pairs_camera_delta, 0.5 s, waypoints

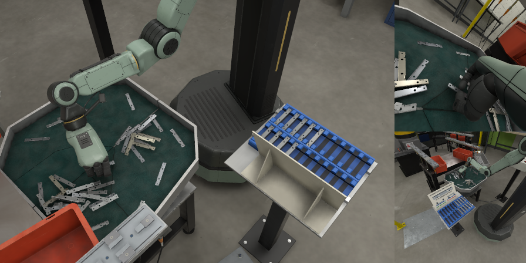R -289 113 1149, 2 60 80, 47 69 -54, 0, tips 22 42 128, 25 68 131, 8 52 83, -13 49 74. Base. Camera 1010, -1 -58 -81

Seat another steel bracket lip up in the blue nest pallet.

position x=+0 y=-14 z=-20 rotation rx=+0.2 ry=-0.2 rz=+0.0 grip=+1 thumb thumb_x=+1 thumb_y=+5 thumb_z=-3 index index_x=+1 index_y=-5 index_z=-3 middle middle_x=+0 middle_y=+1 middle_z=-5 ring ring_x=+0 ring_y=+1 ring_z=-5 | base forward=+0 left=+0 turn_left=+0.0
